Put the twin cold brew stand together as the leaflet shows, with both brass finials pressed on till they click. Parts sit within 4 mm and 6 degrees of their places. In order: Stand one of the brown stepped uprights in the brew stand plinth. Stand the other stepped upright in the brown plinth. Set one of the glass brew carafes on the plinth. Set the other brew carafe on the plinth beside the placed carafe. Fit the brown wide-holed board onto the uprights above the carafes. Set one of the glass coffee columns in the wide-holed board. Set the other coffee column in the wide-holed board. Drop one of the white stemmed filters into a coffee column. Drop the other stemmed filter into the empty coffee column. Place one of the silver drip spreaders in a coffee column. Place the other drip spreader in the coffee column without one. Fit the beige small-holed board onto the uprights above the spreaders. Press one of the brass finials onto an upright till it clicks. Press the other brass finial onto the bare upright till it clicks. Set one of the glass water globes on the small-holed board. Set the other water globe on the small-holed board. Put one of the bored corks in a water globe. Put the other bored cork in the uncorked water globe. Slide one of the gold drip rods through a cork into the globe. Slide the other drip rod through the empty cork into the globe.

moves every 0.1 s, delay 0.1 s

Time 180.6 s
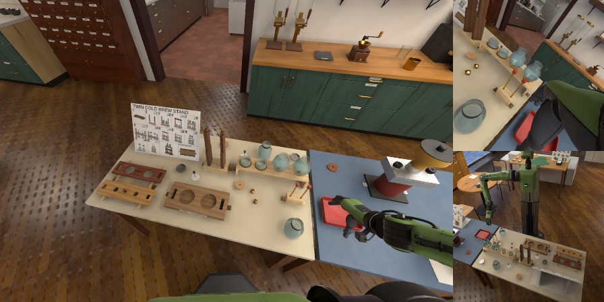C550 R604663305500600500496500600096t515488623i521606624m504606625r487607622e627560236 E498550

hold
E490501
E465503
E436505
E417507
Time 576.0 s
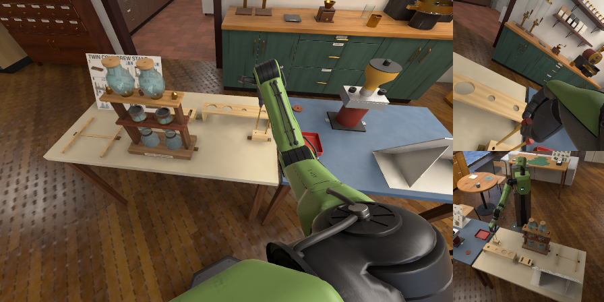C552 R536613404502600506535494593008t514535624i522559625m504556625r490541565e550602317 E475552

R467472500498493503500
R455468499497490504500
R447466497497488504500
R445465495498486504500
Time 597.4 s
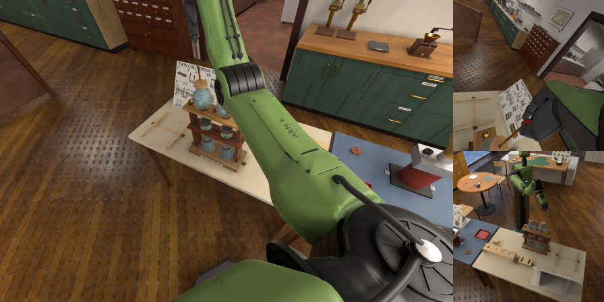C552 R474553408495600504471495595008t516534625i520559626m504555625r490541566e507551330 E475552

R500509500
R500506500
hold
hold
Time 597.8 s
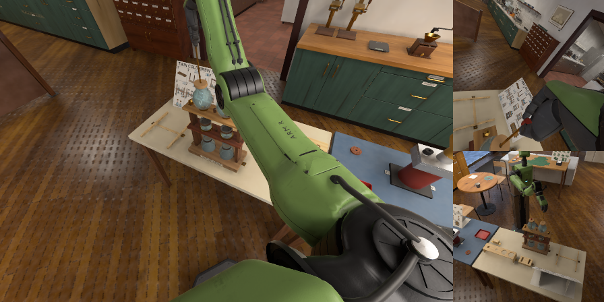C552 R474555408495600504471495596008t516534625i520559626m504555625r490541566e507554330 E475552

hold
R500509500
R500518500500501500500
R500525500
R500525500
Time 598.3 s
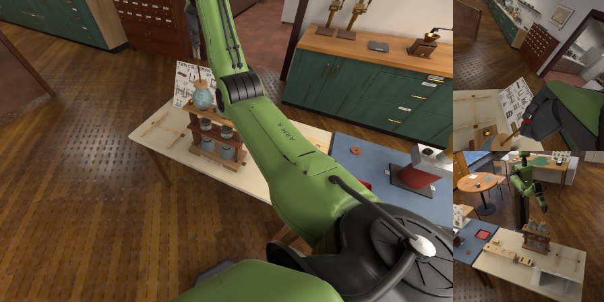C552 R474560408495600504472494596008t516534625i520559626m504555625r490541566e507559330 E475552

R500526499
R500526499500501500500
R500526500
R500526500
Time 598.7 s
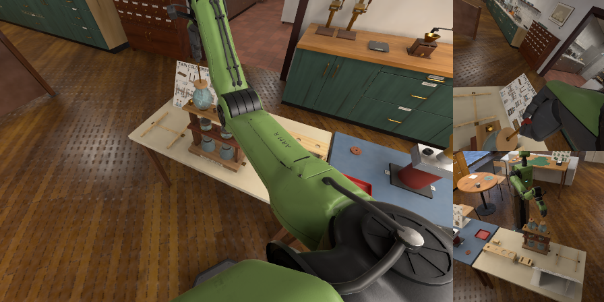C552 R474571408495600504472495596008t516534625i520559626m504555625r490541566e508569329 E475552

R500526499
R500526499
R500525500500501500500
R500523500
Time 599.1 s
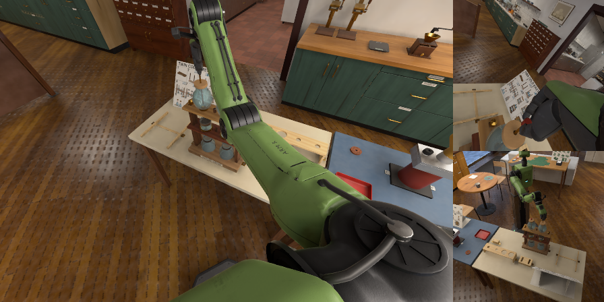C552 R474582407495600504473495596008t516534625i520559626m504555625r490541566e509577327 E475552

R500517500
R499511499
R499505499
hold
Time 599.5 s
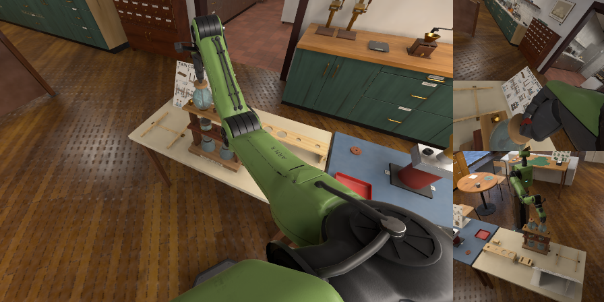C552 R474589407495600504473495596008t516534625i520559626m504555625r490541566e510580325 E475552

R500500500
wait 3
R500500500
hold
hold
Rt499501500i501500500m500501500
Rt500499500i500499500m500499500
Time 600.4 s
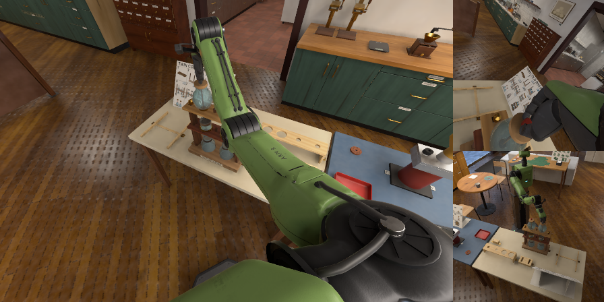C552 R474589407495600504473495596008t516534625i520559626m504555625r490541566e510580325 E475552

Rt500499500i500501500m500501500
R500501500t500498500i499503500m500502500
Rt500497500i499504500m499504500
Rt500493500i500507500m500509500
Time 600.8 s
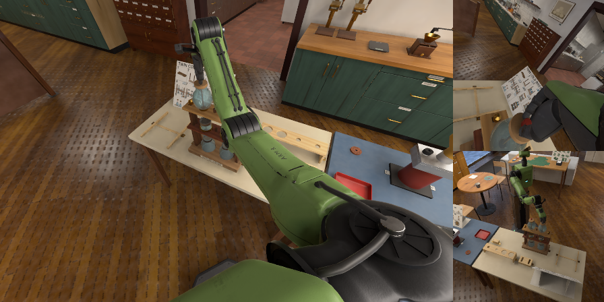C552 R474589407495600504473495596013t515531625i520561626m504557626r490541566e510580325 E475552

Rt500487499i501514499m501516500
Rt500490499i503511499m502514500
hold
Ri502502500m502503500
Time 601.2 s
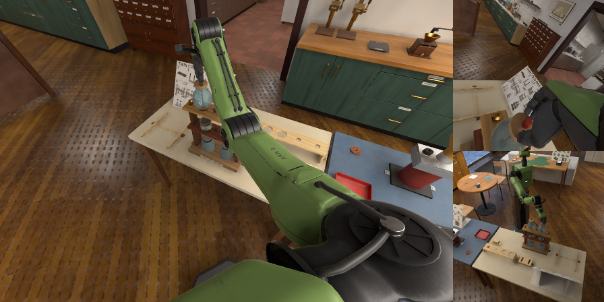C552 R474589407495600504473495596038t515520625i522574626m505573626r490541566e510580325 E475552

Ri501500500
Ri501500500
hold
hold
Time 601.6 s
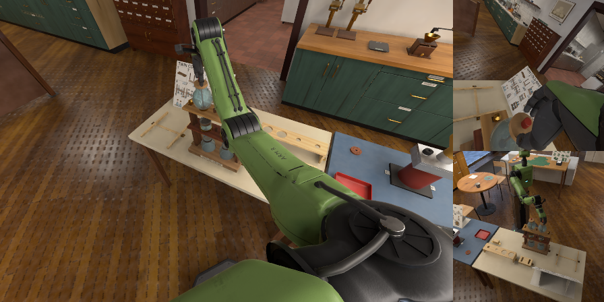C552 R474589407495600504473495596041t515519624i524574625m506574626r490541566e510580325 E475552

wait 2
R500494500
R500484500
R503473506
R509467518500501499500
R516466528500502499500
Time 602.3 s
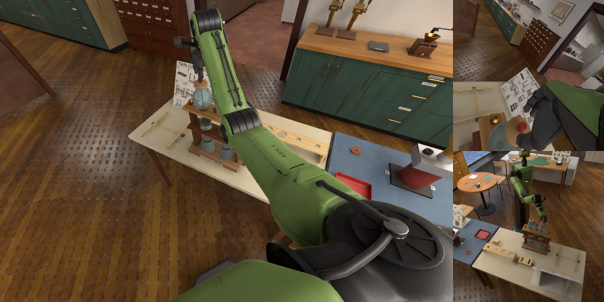C552 R475582409495600504474495596041t515519624i524574625m506574626r490541566e510571329 E475552

R523470533500503499500
R528476532501504500500
R530480528501504501500
R527484520500503501500
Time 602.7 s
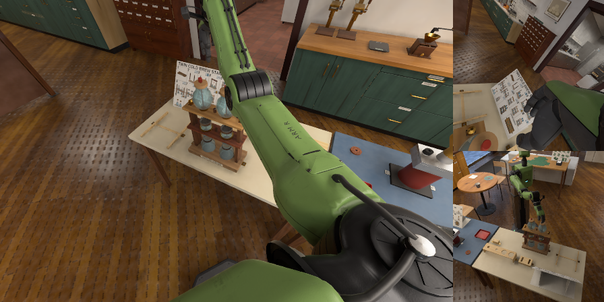C552 R484570422496600504478495597041t515519624i524574625m506574626r490541566e515548333 E475552

R521489512500502501500
R513494506
R506498503501501500500
hold
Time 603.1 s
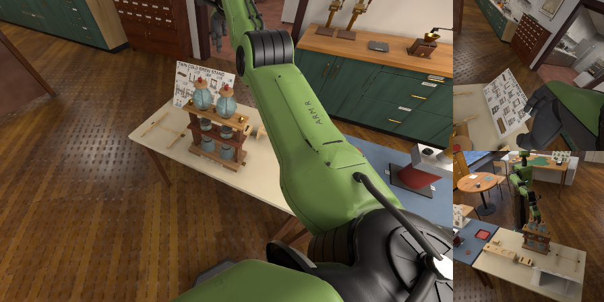C552 R492566427495600504481495598041t515519624i524574625m506574626r490541566e518537333 E475552

hold
hold
hold
hold
